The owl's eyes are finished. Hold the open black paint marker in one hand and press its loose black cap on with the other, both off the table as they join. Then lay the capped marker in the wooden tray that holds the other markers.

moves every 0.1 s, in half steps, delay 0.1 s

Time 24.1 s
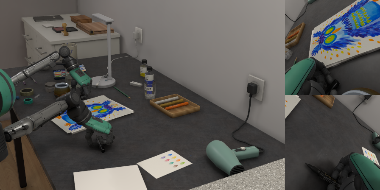C523 R465670538500600500595500532004t518532606i518558608m506544574r490540566l478539560e404618453 L429670647494600504415493553006t517470606i518441608m506457574r490460566l479461560e344651629

Rt500506497i501494496m500500498r500500498l501501498 Lt502485493i503514492
Rt501512493i502489492m500500497r500500497 Li503512493m500500497r500500497l501500497
Rt502516491i503486490m500500497l501500497 Lt502485492i503514492m500500497r500500497
Rt502514493i503487492m500500497r500500497l501500497 Li503515492m500500497l500500497
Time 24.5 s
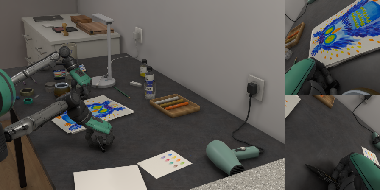C523 R465670538500600500595500532001t518534605i518557607m506544572r490541564l479540558e404618453 L429670647494600504415493553001t519466606i518443607m506457570r490460562l479461556e344651629

Rt502514493i503485491m500500497r500500497 Lm500500497r500500497l500500498
Rt502514494m500500497l500500498 Lt500486492m500500497l500500498
Rm500500497r500500497l500500498 Lm500500497r500499497l500499498
Rm500500497l500500498
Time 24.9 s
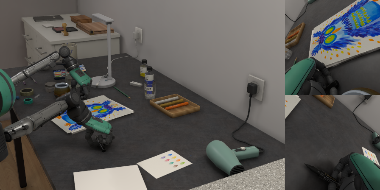C523 R465670538500600500595500532000t518535605i519557607m506544569r490540561l479539555e404618453 L429670647494600504415493553001t519466606i519443608m506457567r490460559l479461554e344651629

R500496500 L500498500i503515490m500500497r500499498l500499498
R500482500m500500497r500501497l500501498 L500486500
R498464502502500500500 L500468498
R496442501508504500500 L501448496498500502500m500498499r500499499l500499499
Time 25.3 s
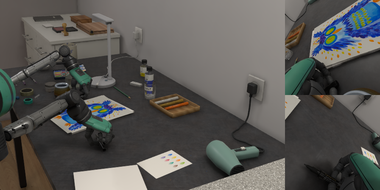C523 R465666538500600500595499532001t518535605i519557608m506544565r490541558l479540552e404616453 L429667647494600504415493553001t518466606i518443608m506457563r490459557l478460552e344651630

R493430503516510501500t502514493m500501498r500501499l500501499 L505434487495498503500
R489430504528518502500 L518426465484492509500
R485442505538524504500e492482463 L529426443474486515500t501486493r499498499l500499500
R483456504544526504500r499501499l500501499e491482457 L538432429468482517500
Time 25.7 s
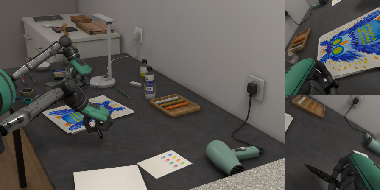C523 R463655540500599514597496523001t518535605i519557608m506545563r490542557l478541551e403613450 L431655642490599496414494550002t518466606i518443608m506455563r490458556l478459551e349647632

R482462506544528504500e491490459 L539436423465480519500
R480468506544528505500 L540440421465480521500
R482464508544528504500 L540440419463480521500
R480468508546526504500 L540442419463480521500
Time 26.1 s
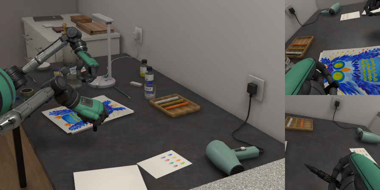C523 R459646542503590543600495503001t518535605i519557608m506545563r490542556l478542551e402612442 L439642626479594472409492540002t518466606i518443608m506455563r490457556l478458551e359642635

R480466508546526504500 L540442419463480521500
R480468508544528505500 L540442419463480521500
R479468510544528504500 L540442419463480521500
R479468510544528504500 L538442420463480521500e533476501
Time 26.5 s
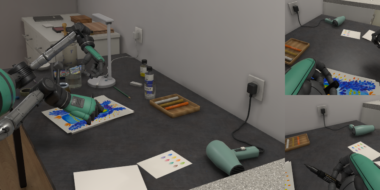C523 R456639545512573568598500483001t518535605i519557608m506545563r490542556l478542551e401615436 L447630608472579446405487530002t518466606i518443608m506455563r490457556l478458551e369637636

R479468510546528504500 L538444420463480521500e527478500
R479468512546528504500 L538444418463480519500e525482499
R479470512546526504500 L538444418463480519500
R479470514544526504500 L536444418463480521500
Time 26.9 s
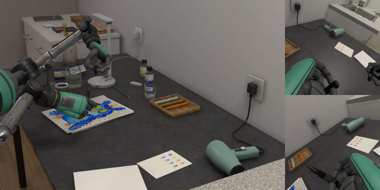C523 R452632547525549584593511466001t518535605i519557608m506545563r490542556l478542551e401622434 L455618591472559424404480521002t518466606i518443608m506455563r490457556l478458551e375633636

R479470514544528504500 L536444418463480521500
R477468513544528504500e507520526 L536446420463480521500
R479470514544526504500e507498526 L533448423465480519500
R481472512538524502500e505478524 L529454433470482516500
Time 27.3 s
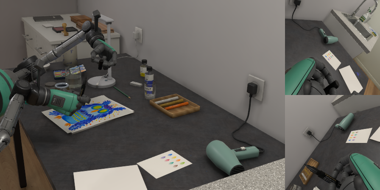C523 R449624550541523588585526454001t518535605i519557608m506545563r490542556l478542551e402628438 L463606574476534409405470514002t518466606i518443608m506455563r490457556l478458551e381630635

R485480511532520503500e505474524 L523464444477486513500
R488484508524514503500e504478519 L517472461481490510500
R492490507516510501500e503486513 L510484472486494507500
Re501492506 L507492487493496503500
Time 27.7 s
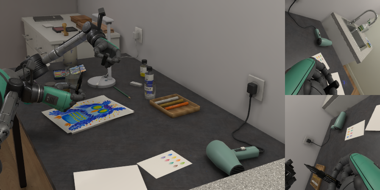C523 R446620552552504585578538450001t518535605i519557608m506545563r490542556l478542551e403623443 L468598563482516403407464511002t518466606i518443608m506455563r490457556l478458551e385627634

L501496496
R498500500 Lt501487493i504516489
hold
hold
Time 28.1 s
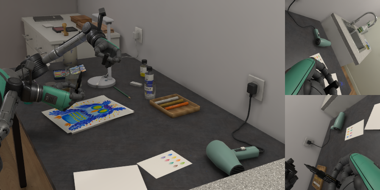C523 R446619552553504585578538450001t518535605i519557608m506545563r490542556l478542551e403622443 L468597562483515403407464510002t518466606i518443608m506455563r490457556l478458551e385627634

L500498500
R500498502 L498498498
R508500512502500502500e500482508 L492498490
R515502524503500505500e502468521 L482498480500500498500
R525504536505500507500e501462531 L474496470502500498500
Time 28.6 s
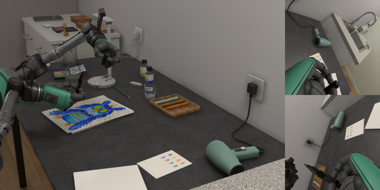C523 R447620553553504585577539450001t518535605i519557608m506545563r490542556l478542551e403621444 L467597561483516403407464510002t518466606i518443608m506455563r490457556l478458551e385627634

R530506541505500507500e501464535 L469498465502500498500
R527500535e499470533 L472498467502502498500
R520498523502502502500e499478524 L478502477
R510498510e499488512 L490502490
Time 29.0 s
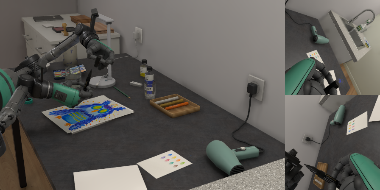C523 R453620561552503585576543451001t518535605i519557608m506545563r490542556l478542551e404614450 L462597554483517403407465510002t518466606i518443608m506455563r490457556l478458551e383628634

hold
hold
hold
hold
R500498500
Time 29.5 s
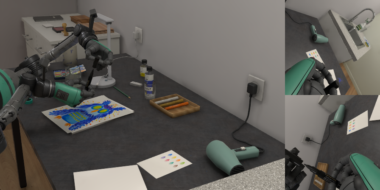C523 R453620562553503585575544451001t518535605i519557608m506545563r490542556l478542551e403613452 L461598554483517403407465510002t518466606i518443608m506455563r490457556l478458551e383628634

hold
Re498492500 L498502498497498497500
R500498500e496482499 L498502498493496496500
R502494500t503514494i503484490r500501500e494476499 L496504499
R502492498e494476499 L498508502
R505490497e493474496 L498508502
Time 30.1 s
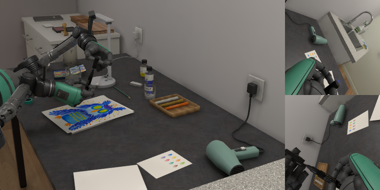C523 R454620562553503585575544451001t518535606i519557608m506545563r490543556l478542551e402609452 L461598553485514402406466510002t518466606i518443608m506455563r490457556l478458551e380630635

R503492497500498500500e495480497 L498510502500502500500
R502492498502496498500e493480492 L496504499498504500500
R502496498502492498500e495488485 L498504500498508502500
R502494500505488497500 L498500500495512503500
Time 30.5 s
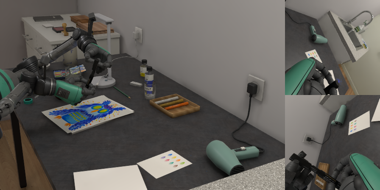C523 R454619561552503585576544452002t518534606i519556608m506545563r490543556l478542551e402606451 L461600554483514402406466511002t518466606i518443608m506455563r490457556l478458551e380630635

R500498500504484499500 L498504500495516503500
R502498498507484497500 L500502500495516503500
R502496498507484497500 L500502500493516503500
R502496498507484497500 L498502500493516503500
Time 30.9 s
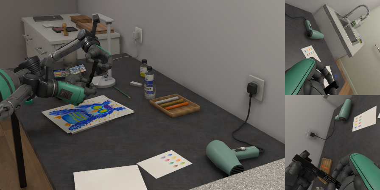C523 R454618562544499590581544461002t518534606i519556608m506545563r490543556l478542551e401606447 L460600554474510404409465521002t518466606i518443608m506455563r490457556l478458551e382630634

R502494498505484497500 L498504500495516503500
R503494497505486497500 L498504500495514503500
R503492497505488497500 L498506500495512503500
R503488497504492499500 L496508501498508502500
